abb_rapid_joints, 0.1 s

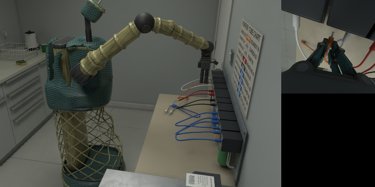R joints 133 5 32 77 -30 -64 36, 858 -17 1052, 1 -1 -100, -4 -100 1, 13. Torso joints 587. Base. Camera 673 -1686 1688, -14 90 -41, 99 15 0
MoveAbsJ [132.7,4.6,31.6,77.5,-29.6,-64.0,35.9], vmax, fine, tool0;
g_MoveTo 13.0;
Set_torso [586.9];
Set_base [0.0,0.0,0.0];

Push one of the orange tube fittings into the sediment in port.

MoveAbsJ [132.6,4.6,31.5,77.6,-29.7,-63.6,35.9], vmax, fine, tool0;
g_MoveTo 0.0;
Set_base [0.1,0.0,0.0];
